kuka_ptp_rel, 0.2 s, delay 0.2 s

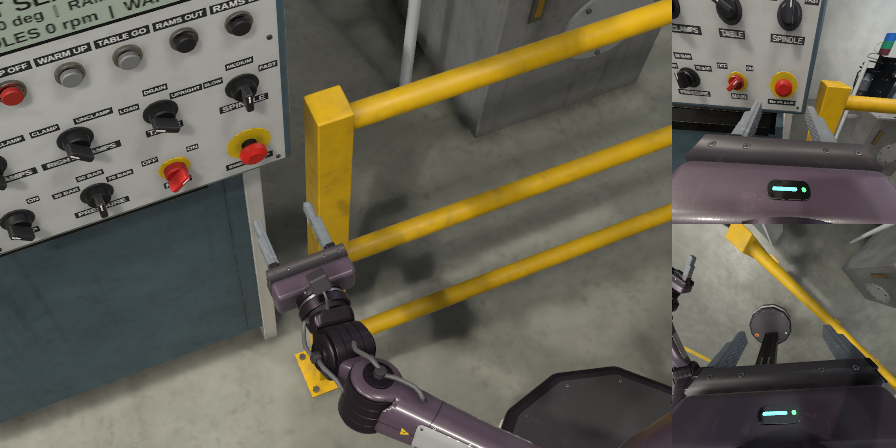R joints 155 15 -144 80 -84 64 126, 502 -208 1376, 0 0 -100, 0 -100 0, 110. L joints 18 20 -11 77 -37 12 18, 669 107 1067, 71 -70 0, -70 -71 0, 63. Torso joints 855. Camera 366 689 2221, 18 -46 -87, -92 -38 1

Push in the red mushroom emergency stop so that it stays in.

R: PTP_REL {A1 0.09, A2 0.08, A3 0.07, A4 0.14, A5 -0.02, A6 -0.04, A7 0.07}
L: PTP_REL {A1 -0.26, A2 -0.16, A3 0.12, A4 0.08, A5 0.11, A6 0.31, A7 -0.02}
L: GRIP(109.7)
